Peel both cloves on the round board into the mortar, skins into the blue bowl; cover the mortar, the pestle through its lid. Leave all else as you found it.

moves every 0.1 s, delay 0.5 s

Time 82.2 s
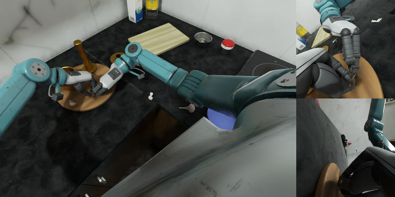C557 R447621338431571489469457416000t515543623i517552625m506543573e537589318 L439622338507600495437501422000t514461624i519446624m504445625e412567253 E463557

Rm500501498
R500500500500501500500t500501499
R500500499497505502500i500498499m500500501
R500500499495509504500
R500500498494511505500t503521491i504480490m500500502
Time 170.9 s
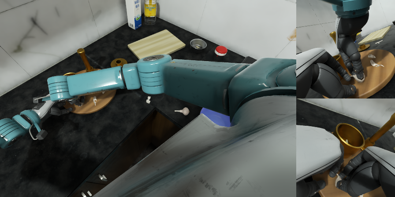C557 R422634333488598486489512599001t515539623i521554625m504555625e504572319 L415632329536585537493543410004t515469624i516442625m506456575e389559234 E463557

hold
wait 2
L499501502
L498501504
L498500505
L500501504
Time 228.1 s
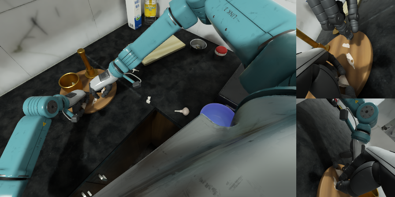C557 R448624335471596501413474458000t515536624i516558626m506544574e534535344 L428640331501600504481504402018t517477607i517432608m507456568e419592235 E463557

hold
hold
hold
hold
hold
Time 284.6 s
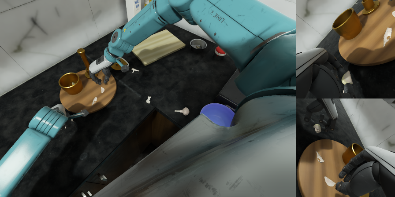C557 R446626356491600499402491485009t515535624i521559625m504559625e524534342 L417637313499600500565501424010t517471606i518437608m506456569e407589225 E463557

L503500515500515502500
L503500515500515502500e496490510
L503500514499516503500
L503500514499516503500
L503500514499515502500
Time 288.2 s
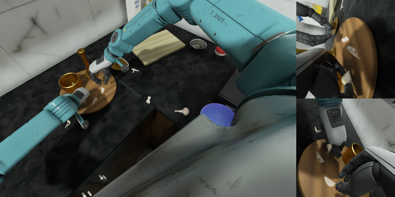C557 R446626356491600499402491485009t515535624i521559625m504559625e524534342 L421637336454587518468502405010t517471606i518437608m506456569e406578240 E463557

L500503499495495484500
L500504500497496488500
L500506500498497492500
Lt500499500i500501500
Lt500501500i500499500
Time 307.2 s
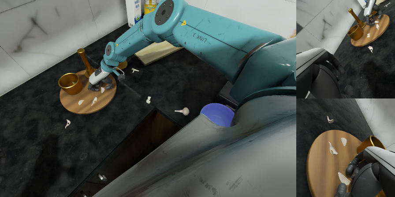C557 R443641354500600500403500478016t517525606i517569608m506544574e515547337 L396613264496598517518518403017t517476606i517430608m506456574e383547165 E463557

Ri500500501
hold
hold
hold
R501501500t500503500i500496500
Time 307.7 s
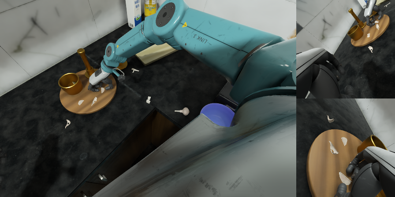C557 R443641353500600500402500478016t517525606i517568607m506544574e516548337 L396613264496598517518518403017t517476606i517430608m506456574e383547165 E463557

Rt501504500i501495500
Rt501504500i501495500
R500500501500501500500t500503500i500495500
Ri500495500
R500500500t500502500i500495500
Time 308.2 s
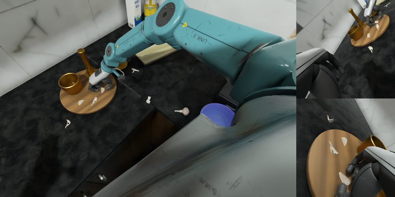C557 R443641354500600500402500478016t517525606i517568608m506544574e516548337 L396613264496598517518518403017t517476606i517430608m506456574e383547165 E463557

Rt500503500i500495500
Rt500504500i500495500
Rt500504500i500495500
Rt500504500i500495500
Rt500503500i500495500
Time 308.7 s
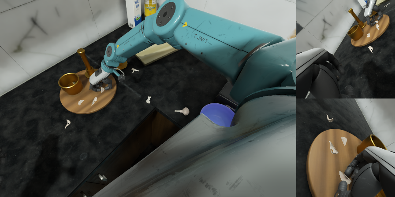C557 R443641354500600500402500479006t517531606i518560608m506544574e516548337 L396613264496598517518518403017t517476606i517430608m506456574e383547165 E463557

Rt500499500i500499500
Rt500500499i500498498m500500498
Rm500500497
Rt501503499i501497499m500500497
R500501500i500498500m500500497
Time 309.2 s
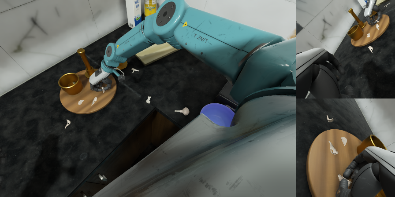C557 R443641354500600500402500479000t517535606i519554608m506544574e516548337 L396613264496598517518518403017t517476606i517430608m506456574e383547165 E463557

hold
hold
R501499500t500502499m500500498
R501496500
R500493500
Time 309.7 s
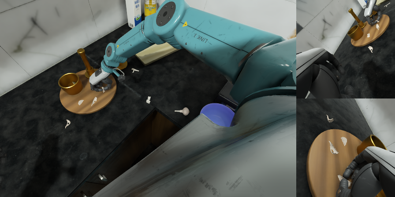C557 R443641354500600500402500479000t518535606i519553607m506544571e516548337 L396613264496598517518518403017t517476606i517430608m506456574e383547165 E463557

R500490500e505494503
R500488500e506493504
R500487501e505491504
R499491500
hold
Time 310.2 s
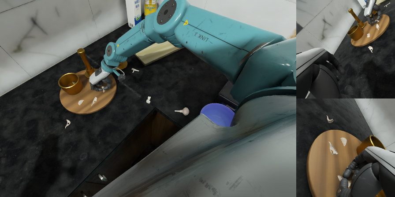C557 R444640354500600500402500479000t518536606i519553608m506544568e516547337 L396613264496598517518517403017t517476606i517430608m506456574e383547165 E463557

hold
hold
E492497
E468489
E435477
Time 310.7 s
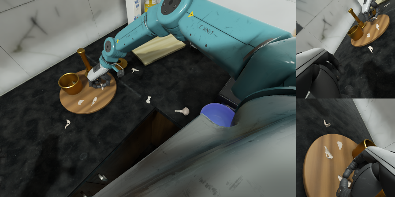C557 R444634354500600500402500479000t517536606i519553608m506544568e519543339 L396613264496598517518518403017t517476606i517430608m506456574e383547165 E463557

E404466
E386460
E385460
Rt501502500i501497499 E403466
E436477
hold
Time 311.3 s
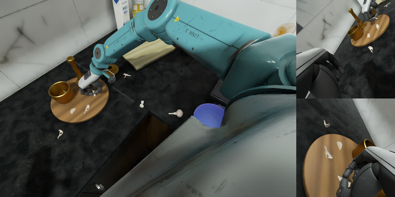C553 R424635342500600500407500463000t517536606i519553608m506544568e501544340 L392614245494598516534518408017t517476606i517430608m506456574e396548146 E454554

hold
hold
hold
hold
hold
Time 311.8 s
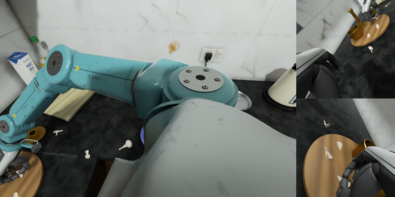C543 R380639288500600500438500422000t518536606i520552608m506544568e447547324 L399617188486598511575518436017t517476606i517430608m506456574e452551104 E424543

E501501
E514505
E541515
E575527
E603537
E617541
E611539
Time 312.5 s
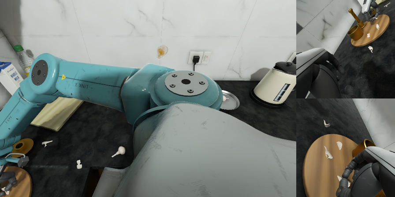C543 R379639285500600500440500420000t518536606i520552608m506544568e445548323 L400617186486598511576518438017t517476606i517430608m506456574e455551103 E423543

E588531
E553519
hold
hold
hold
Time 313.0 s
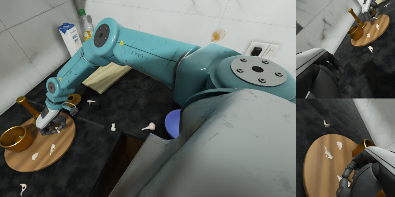C551 R409636329500600500414500450000t518536606i520552608m506544568e485545338 L391615229491598515547518413017t517476606i517430608m506456574e410548131 E445551

hold
hold
hold
R509493497
R519486493
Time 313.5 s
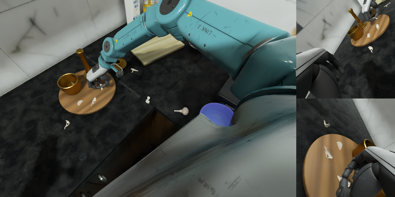C557 R443634353500600500402500478000t518536606i520552608m506544568e518543339 L395613263496598517518518403017t517476606i517430608m506456574e383547165 E463557

R530479489
R539477484
R546481482500501500500
R549487481499503499500
R543494483499503499500
R534498486499502499500
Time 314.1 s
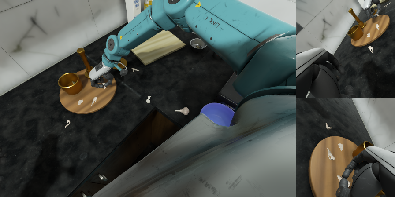C557 R448630352500600500402500478000t518536606i520552608m506544568e522538341 L396613264496598517518518403017t517476606i517430608m506456574e383547165 E463557

R529500487499502499500
R529499488500502499500
R531499488500502499500
R532499488499502499500
R527500485498501499500e544517494
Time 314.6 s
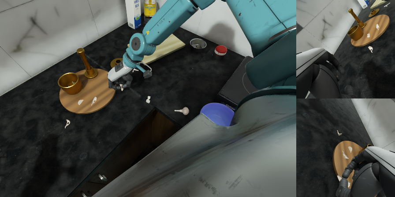C557 R471623343500600500402500482000t518536606i520552608m506544568e541522344 L395613264496598517518518403017t517476606i517430608m506456574e383547165 E463557

R514501481497500501500e544535492
R511501490500501500500e547548486
R515500502502502498500e540539484
R516498505503503498500e527517488
R511498499e515503493
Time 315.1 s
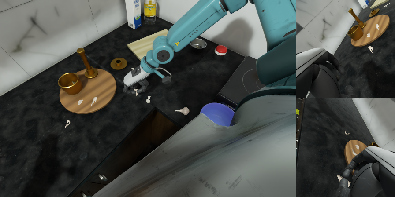C557 R487623337501600499401501485000t518536606i520552608m506544568e559523343 L395613264496598517518518403017t517476606i517430608m506456574e383547165 E463557

R509499496e511502494
R509500496e511502494
R510500496500501500500e511502494
R510500496e511501494
R510500496e510500494
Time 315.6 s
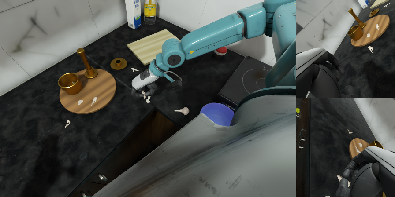C557 R494623334503600500401503488000t518536606i520552608m506544568e579540337 L395613264496598517518518403017t517476606i517430608m506456574e383547165 E463557

R521499491499502500500e522499486
R538498485499503499500
R550499480500504499500
R553498479500504499500
R552498479500504499500
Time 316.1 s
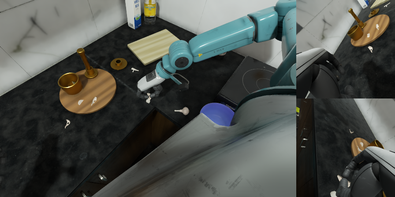C557 R499622332503600501401503489000t518536606i520552608m506544568e585541334 L396613264496598517518517403017t517476606i517430608m506456574e383547165 E463557

R552499479500504499500
R552499479499504499500e532484447
R552499480499504499500
R551499480500504499500
R552499480500504498500
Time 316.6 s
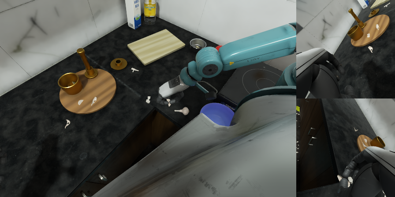C557 R521622324504600500400504495000t518536606i520552608m506544568e603538320 L395613264496598517518518403017t517476606i517430608m506456574e383547165 E463557

R550499481500504498500e510478448
R546499483500503498500e506488449
R531499488500502499500e503494463
R514500495e501497484
Re500499498
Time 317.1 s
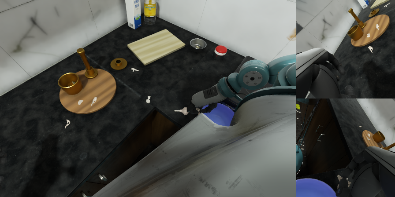C557 R548621313505600500400505503000t518536606i520552608m506544568e618528293 L395613264496598517518518403017t517476606i517430608m506456574e383547165 E463557

R500500501
hold
R500502500
R502508504500500501500
R504515507500500502500
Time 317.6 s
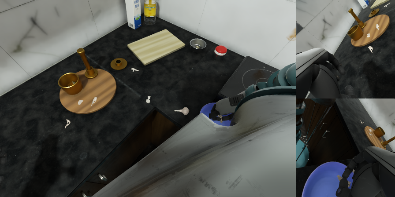C557 R564620307507600500401507507000t518536606i520552608m506544568e621521272 L395613264496598517518518403017t517476606i517430608m506456574e383547165 E463557

R504521509500500502500
R504525509500500502500
R503524506
R502522503
R500519500e500514506
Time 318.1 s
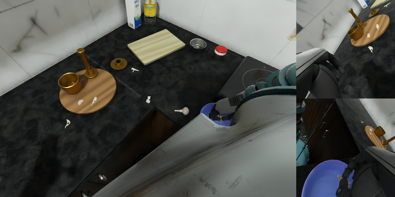C557 R565622308506600500400506507000t518536606i520552608m506544568e621522273 L396613264496598517518518403017t517476606i517430608m506456574e383547165 E463557

R500516500t500501500i500498499e499514505
R500509500t500501500i500499500e500505503
Rt500499500i500501500e500500502
Rt500498500i500502500
Rt500497500i500503500
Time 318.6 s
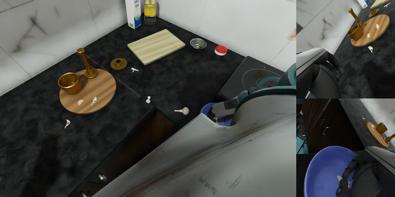C557 R566635311504600500400504507000t518536606i520552608m506544568e622533279 L395613264496598517518518403017t517476606i517430608m506456574e383547165 E463557

Rt500497500i500504500
Rt500492500i499510499m500500503
Rt499493501i498510499m500500504
Rt499497500m500500505
Rt500501500
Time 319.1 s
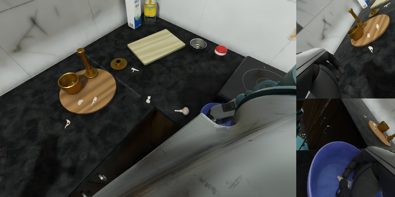C557 R566637311504600500400504507000t518534606i519554609m506544568e621534280 L395613264496598517518518403017t517476606i517430608m506456574e383547165 E463557

hold
Rm500500501
hold
hold
R499489501
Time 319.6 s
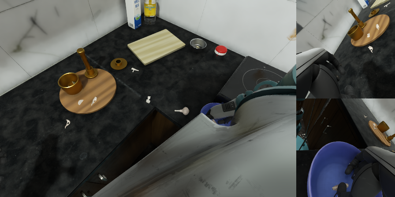C557 R566637311504600500400504507012t517527607i518565608m506544573e621534280 L395613264496598517518518403017t517476606i517430608m506456574e383547165 E463557

R497478502t500499500
R490471505
R482470510500500501500i500501500e498486505
R469480518e495494525
R459492525500500501500t500498500i500502500e490503545
R452498527e485509554
R451498527500500502500e483513549
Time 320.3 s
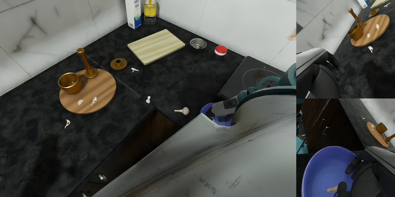C557 R564630312504600500400504508012t518528607i518566608m506544574e621529279 L395613264496598517518518403017t517476606i517430608m506456574e383547165 E463557

R451498525t499499500e481515545
R451499524501501502500t499499500i499501500
R450499522501502501500
R452499519500503501500t500499500i500501500
R469499510
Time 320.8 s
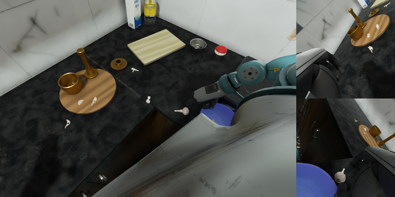C557 R546625322503600499400503507014t518526607i517568608m506544574e618529294 L395613264496598517518517403017t517476606i517430608m506456574e383547165 E463557

hold
R500500500
R501500500
hold
hold
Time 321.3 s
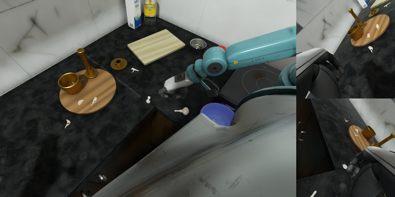C557 R520624333501600500400501509016t517525607i517569608m506544574e604538319 L396613264496598517518517403017t517476606i517430608m506456574e383547165 E463557

hold
hold
hold
hold
hold
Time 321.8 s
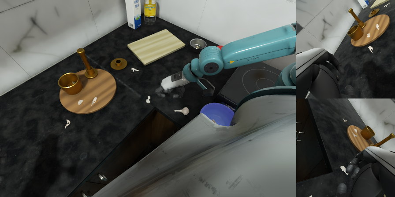C557 R520624334500600500400500510016t517525607i517569608m506544574e603538319 L395613264496598517518518403017t517476606i517430608m506456574e383547165 E463557

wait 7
R493500501e495503505
R474500505500501500500e497550492 Le500501499
R457500509501503500500e489588483
R442501509500506500500e475624472
R431502512500512502500e458651459
R428504517499520502500e441663445
R432504522497527502500e425656435
R440506523495531500500e413631433
R444508518494527499500e408592444
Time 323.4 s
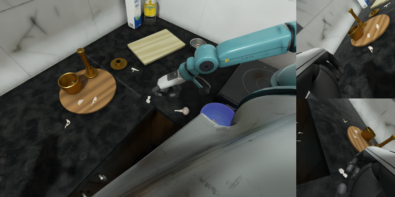C557 R513624334501600501400501504016t517525607i517569608m506544574e597545324 L395613264496598517518517403017t517476606i517430608m506456574e383547165 E463557

R441506509496518499500e411552464
R440502504500509499500e425522482
R445501504503505500500e440507491
R448502503502504500500e447501494
R451505503e455496497
